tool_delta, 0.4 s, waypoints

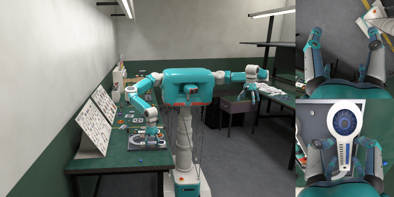R 12 679 1192, 2 100 0, -67 1 -74, 61, tips 0 -37 123, 38 0 123, 0 38 123, -37 0 123. L 701 444 1350, 0 100 0, -100 0 -2, 126, tips 0 73 123, 73 0 123, 0 -73 123, -73 0 123. Base. Camera 1516, -1 30 96, 100 2 0

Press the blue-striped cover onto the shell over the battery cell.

R499500481500500517501t500500500i500500500m500499500r500500500 L500500500t500500500 B501500501
